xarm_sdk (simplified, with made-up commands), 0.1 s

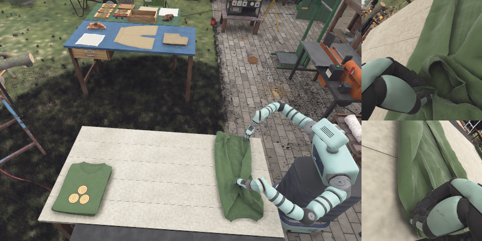R 593 -226 19, 0 0 -100, 70 72 0, 0, tips 15 37 102, 18 46 104, 7 46 104. L 717 213 47, 1 -1 -100, -82 57 -1, 0, tips 18 -42 101, 18 -49 106, 6 -41 102. Base. Camera 1108 909 1372, 1 -69 -73, -100 -6 4
right.set_servo_cartesian([592.6, -225.6, 19.2, -179.9, 0.2, 135.7])
right.set_gripper_position(0)
right.move_thumb(15.0, 36.7, 102.4)
right.move_index(18.3, 46.3, 104.4)
right.move_middle(7.4, 46.2, 104.1)
left.set_servo_cartesian([717.3, 213.0, 47.5, -179.5, -0.1, -124.5])
left.set_gripper_position(0)
left.move_thumb(17.8, -41.6, 101.3)
left.move_index(17.9, -48.9, 105.7)
left.move_middle(6.0, -40.6, 102.4)
base.move(0.0, 0.0, 0.0)

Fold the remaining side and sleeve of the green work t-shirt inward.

right.set_servo_cartesian([592.5, -225.6, 19.2, -179.9, 0.2, 135.7])
right.move_thumb(18.1, 68.9, 81.2)
right.move_index(15.7, 22.7, 90.8)
right.move_middle(4.4, 34.2, 97.8)
left.set_servo_cartesian([723.7, 207.5, 43.6, -180.0, 0.1, -124.1])
left.move_thumb(18.4, -69.6, 81.7)
left.move_index(16.1, -21.6, 90.3)
left.move_middle(4.5, -33.2, 97.5)
base.move(-0.1, 0.0, 0.0)
